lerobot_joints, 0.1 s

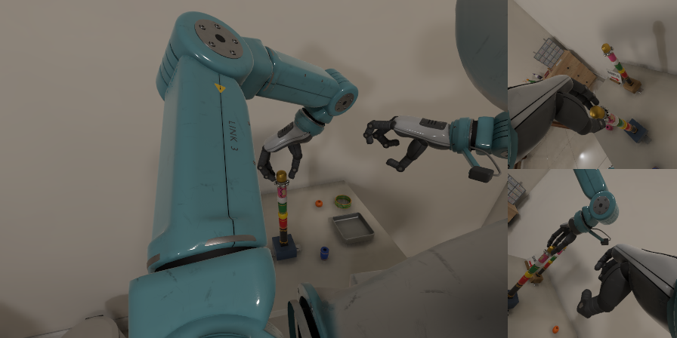R joints 70 57 -61 133 38 -39 44, 488 -77 332, 44 44 -79, 56 56 62, 30, tips 16 16 107, 16 78 108, 6 43 74. L joints 129 6 -125 84 104 -96 144, 523 131 285, -1 0 -100, -18 -98 0, 30, tips 15 -24 125, 24 -69 126, 6 -68 125. Torso joints 278. Base. Camera 23 213 635, 84 -3 -55, -9 -99 -9
{"right_j1.pos": 69.9, "right_j2.pos": 56.7, "right_j3.pos": -60.9, "right_j4.pos": 133.4, "right_j5.pos": 38.2, "right_j6.pos": -39.0, "right_j7.pos": 43.9, "right_grip.pos": 31, "right_thumb_x.pos": 15.8, "right_thumb_y.pos": 15.6, "right_thumb_z.pos": 107.1, "right_index_x.pos": 15.9, "right_index_y.pos": 78.1, "right_index_z.pos": 107.6, "right_middle_x.pos": 5.8, "right_middle_y.pos": 43.4, "right_middle_z.pos": 74.4, "left_j1.pos": 128.8, "left_j2.pos": 6.2, "left_j3.pos": -124.8, "left_j4.pos": 84.1, "left_j5.pos": 104.0, "left_j6.pos": -96.5, "left_j7.pos": 143.7, "left_grip.pos": 32, "left_thumb_x.pos": 14.8, "left_thumb_y.pos": -23.5, "left_thumb_z.pos": 124.6, "left_index_x.pos": 23.7, "left_index_y.pos": -69.0, "left_index_z.pos": 125.9, "left_middle_x.pos": 6.0, "left_middle_y.pos": -68.5, "left_middle_z.pos": 125.2, "t1.pos": 278.5, "forward.pos": 0.0, "left.pos": 0.0, "turn_left.pos": 0.0}

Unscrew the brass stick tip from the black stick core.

{"right_j1.pos": 70.0, "right_j2.pos": 56.8, "right_j3.pos": -60.8, "right_j4.pos": 133.6, "right_j5.pos": 38.2, "right_j6.pos": -39.1, "right_j7.pos": 44.0, "right_grip.pos": 32, "right_thumb_x.pos": 15.9, "right_thumb_y.pos": 15.7, "right_thumb_z.pos": 106.7, "right_index_x.pos": 15.7, "right_index_y.pos": 78.6, "right_index_z.pos": 107.7, "right_middle_x.pos": 5.8, "right_middle_y.pos": 43.4, "right_middle_z.pos": 74.4, "left_j1.pos": 130.5, "left_j2.pos": 14.7, "left_j3.pos": -121.5, "left_j4.pos": 99.6, "left_j5.pos": 88.9, "left_j6.pos": -87.8, "left_j7.pos": 128.6, "left_grip.pos": 31, "left_thumb_x.pos": 14.9, "left_thumb_y.pos": -24.2, "left_thumb_z.pos": 124.6, "left_index_x.pos": 23.7, "left_index_y.pos": -69.8, "left_index_z.pos": 125.9, "left_middle_x.pos": 6.0, "left_middle_y.pos": -69.1, "left_middle_z.pos": 125.2, "t1.pos": 278.3, "forward.pos": 0.0, "left.pos": 0.0, "turn_left.pos": 0.0}
